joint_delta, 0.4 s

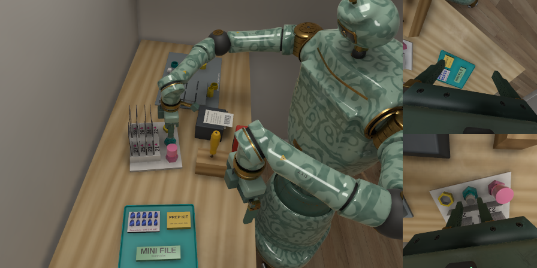R joints 87 30 -86 74 -132 102 -159, 587 -196 84, 1 0 -100, 15 99 0, 33. L joints 116 45 -94 94 142 -119 89, 522 245 277, 0 0 -100, 0 100 0, 110. Torso joints 284. Base. Camera 788 605 955, -26 -63 -73, -95 30 8

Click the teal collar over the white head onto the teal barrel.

R522594510576503535495500 L502500500501502499502500 T499
